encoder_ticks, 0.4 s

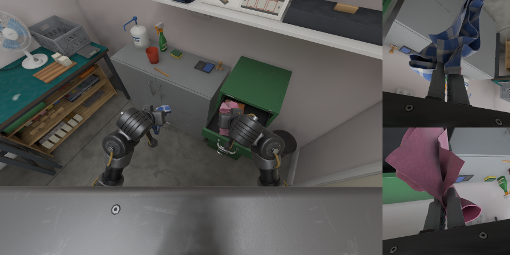R joints 7 5 -18 138 -42 -103 62, 463 -157 1117, 72 -3 -70, 7 100 3, 5. L joints 9 7 -23 137 -20 -103 45, 468 148 1118, 67 -4 -74, 0 100 -6, 5. Torso joints 942. Base. Head 0 60. Camera 117 0 1621, 50 0 -87, 0 -100 0
2130,2107,1844,3617,1575,874,2753,5,2149,2133,1785,3603,1820,876,2562,5,942,0,0,2048,2049,2731

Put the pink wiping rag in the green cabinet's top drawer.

2132,2106,1843,3617,1574,871,2754,0,2148,2133,1785,3604,1821,877,2561,7,942,0,0,1945,2049,2731
